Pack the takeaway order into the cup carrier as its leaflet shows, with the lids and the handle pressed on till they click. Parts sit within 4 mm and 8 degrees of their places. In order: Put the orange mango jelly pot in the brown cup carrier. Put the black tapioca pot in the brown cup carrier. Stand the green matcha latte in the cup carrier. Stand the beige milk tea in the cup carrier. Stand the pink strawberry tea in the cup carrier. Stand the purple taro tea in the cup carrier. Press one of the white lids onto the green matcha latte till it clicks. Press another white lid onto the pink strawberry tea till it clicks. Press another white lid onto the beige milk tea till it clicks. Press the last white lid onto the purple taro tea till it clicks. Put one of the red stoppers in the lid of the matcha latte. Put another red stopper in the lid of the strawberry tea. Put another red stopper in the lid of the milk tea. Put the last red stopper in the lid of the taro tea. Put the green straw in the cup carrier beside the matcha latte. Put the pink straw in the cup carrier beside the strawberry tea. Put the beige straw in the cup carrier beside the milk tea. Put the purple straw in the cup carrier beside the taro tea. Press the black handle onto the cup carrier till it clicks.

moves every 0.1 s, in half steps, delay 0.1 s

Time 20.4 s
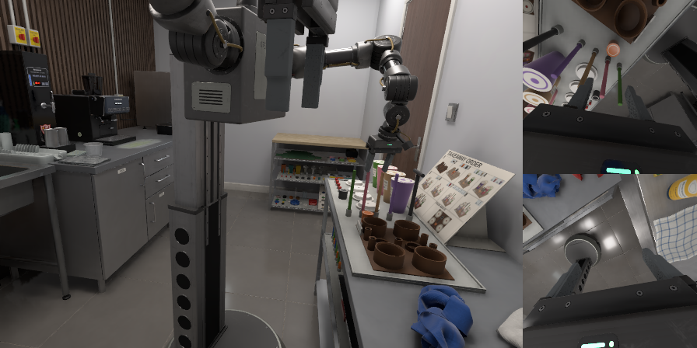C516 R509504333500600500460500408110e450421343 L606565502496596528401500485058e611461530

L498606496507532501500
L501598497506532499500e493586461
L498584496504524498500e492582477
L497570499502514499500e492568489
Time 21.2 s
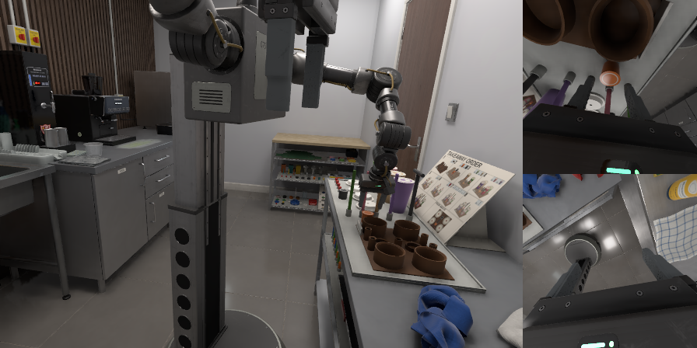C516 R510504333500600500460500408110e450421343 L606598500505594534401499515058e608489519

L500500500
hold
hold
hold
L499518507
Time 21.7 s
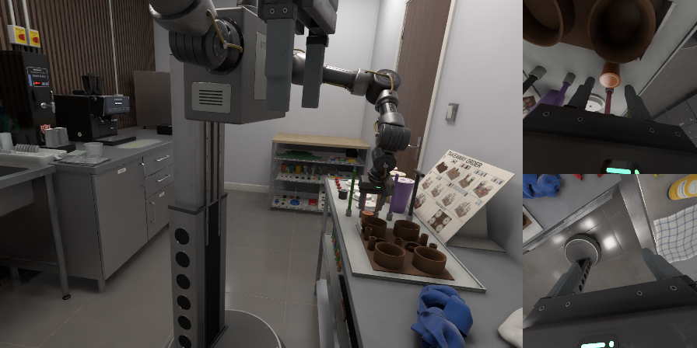C516 R509504333500600500460500408110e450421343 L606598500505594534401500515058e608490519

L500536513
L500544518
L504540516e494536510
L502530512e495534516
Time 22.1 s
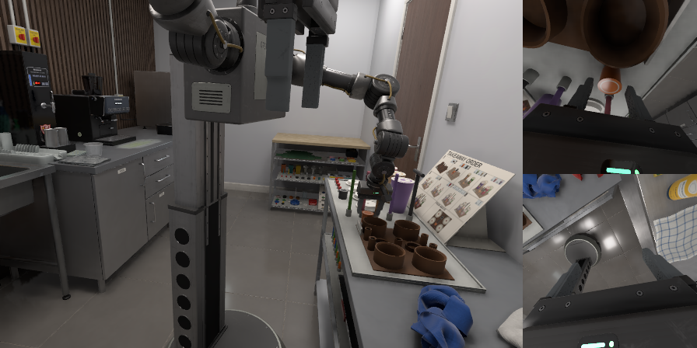C516 R509504333500600500460500408110e450421343 L606605503505594534401500515058e608494520

L501518506500500500478e496526514
L499508503
L499504503
hold
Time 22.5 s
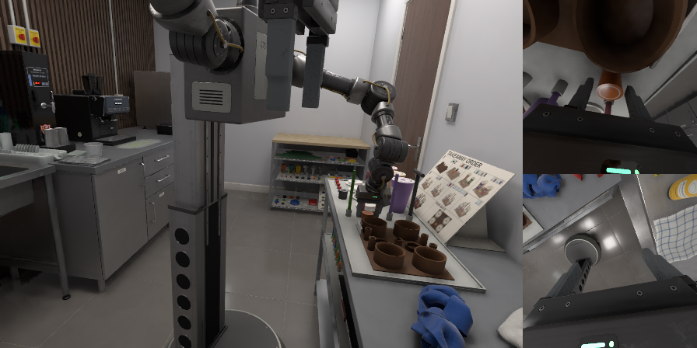C516 R510504333500600500460500408110e450421343 L606609504505594534401500515049e607499522

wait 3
L500500500500500500490
hold
hold
L500472500
L501440497
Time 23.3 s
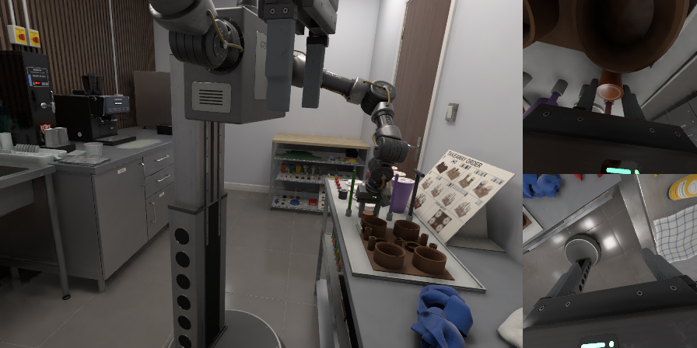C516 R510504333500600500460500408110e450421343 L606608504505594534401500515041e607500522

L501412488
L498406479500498500500
L495424469500488500500e506442477
L494456460501478502500e498460462
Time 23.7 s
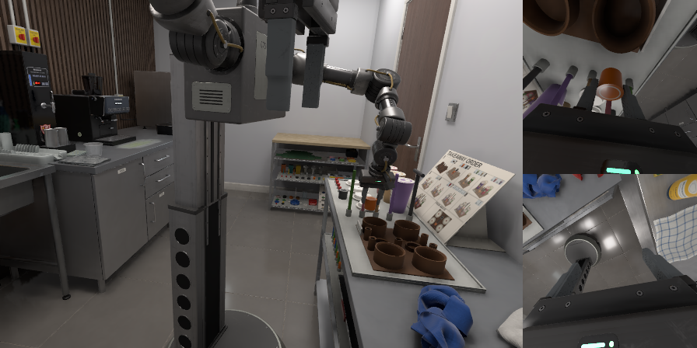C516 R510504333500600500460500408110e450421343 L606591501505594533401501514041e609489524

L494480463503470501500e494482463
L496492471500464500500e495492478
L496496475500460500500e495490478
L497496477500460500500e495492482
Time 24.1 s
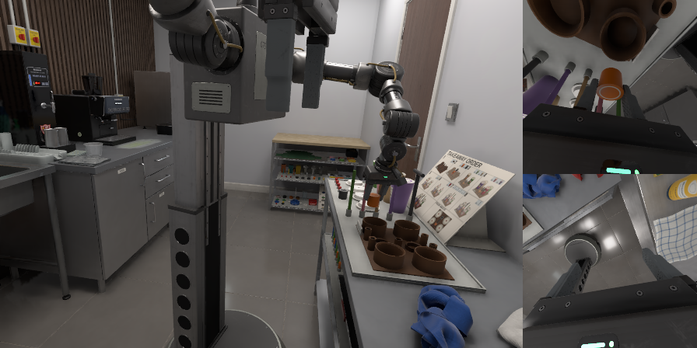C516 R510504332500600500460500408110e450421343 L605587494497594534400500492041e609483517

L495496473500462500500e495498482
L494496472500462500500
L494496467500460500500
L495496464500460500500
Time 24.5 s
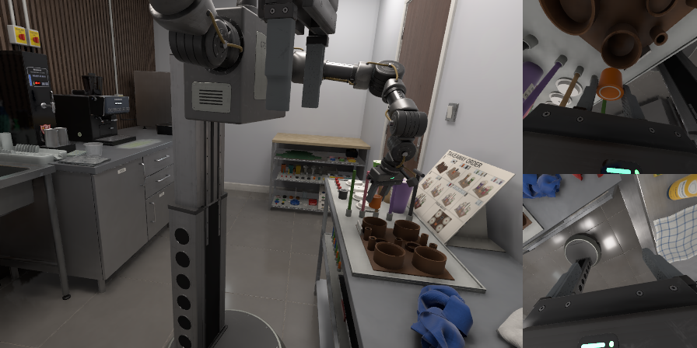C516 R509504333500600500460500408110e450421343 L604586489488594532407500464041e608483514

L495498464500460500500
L494500463499460498500e494506485
L494500463499462498500e494498480
L495500462498462501500e495500482
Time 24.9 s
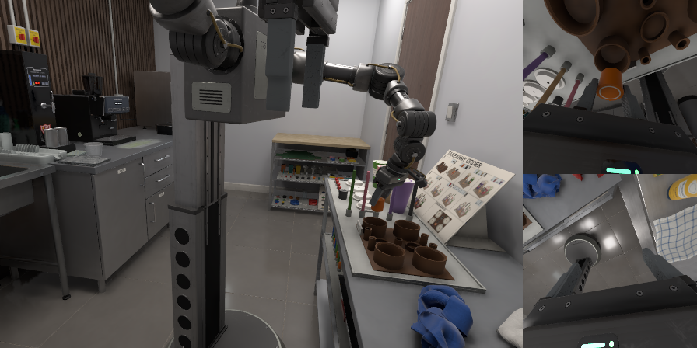C516 R510504333500600500460500408110e450421343 L603586481480594527421500439041e607485511

L495500462498462501500e496508488
L495502466500460500500e497516495
L496502468500460500500
L495502469500460500500
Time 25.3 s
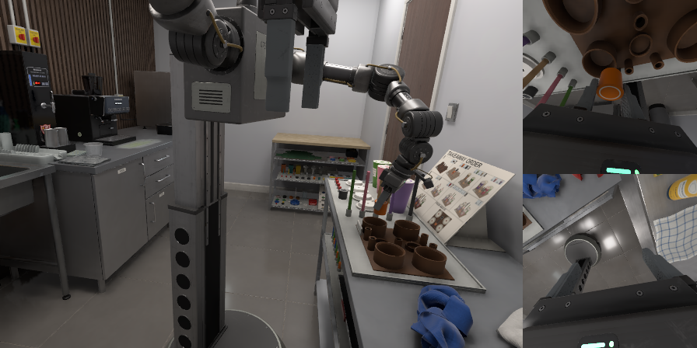C516 R509504333500600500460500408110e450421343 L602586474473594521441500420041e606486508

L497500470499462498500
L497502472500462500500
L498504474500460500500
L497506472500462500500
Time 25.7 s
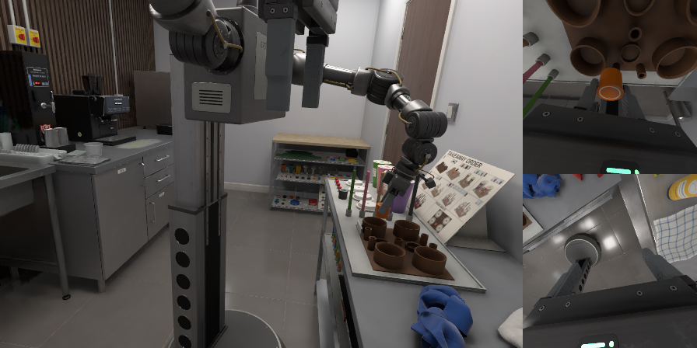C516 R509504333500600500460500408110e450421343 L601587467468594512465500406041e605489508

L499512460497470499500
L496526450498480501500
L496546459500490500500
L498558479
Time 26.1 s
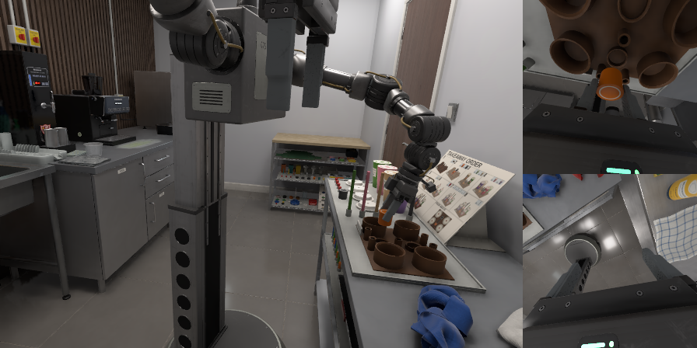C516 R510504333500600500460500408110e450421343 L601591459466594505484500401041e603494506

L500552496
L501536502
L502518504
hold
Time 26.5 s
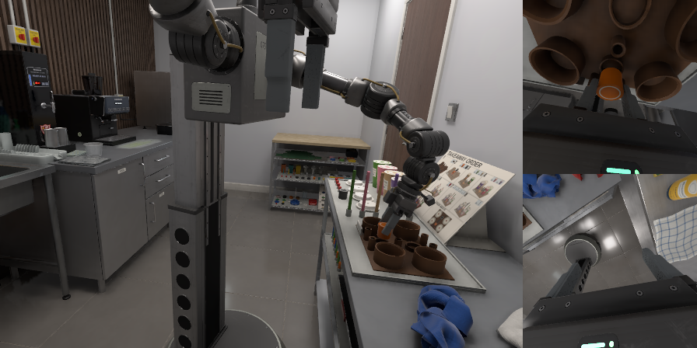C516 R510504333500600500460500408110e450421343 L601600458466594505484500401041e599501499

hold
hold
L500508500500498500500
L500518500
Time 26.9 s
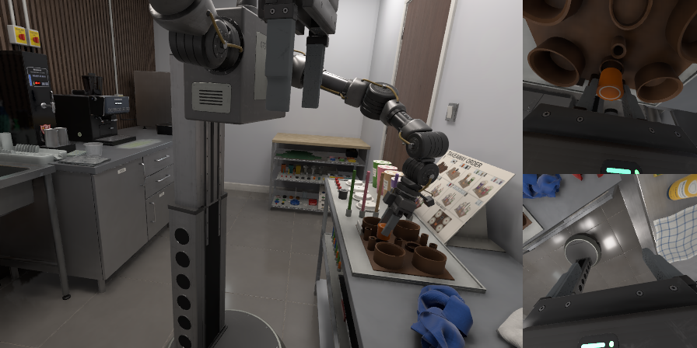C516 R509504333500600500460500408110e450421343 L601601458467594505484500401041e599501500

L499524503
L500524500
L500524500
L499518498
